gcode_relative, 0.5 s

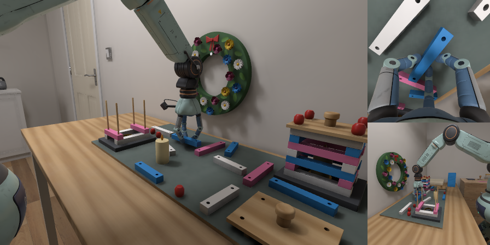R 555 -19 39, 1 0 -100, 100 5 1, 28, tips 0 -26 147, 20 11 147, -15 9 147. Base. Camera 53 -525 283, 67 70 -25, 73 -69 1

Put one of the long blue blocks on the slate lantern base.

G91 G1 X-3.3 Y3.2 Z76.3 A-0.1 B-0.2 C18.7 S6.7
M100 (thumb) 0.0 8.2 -2.2
M100 (index) -5.0 -3.9 -2.0
M100 (middle) 3.4 -3.5 -3.2
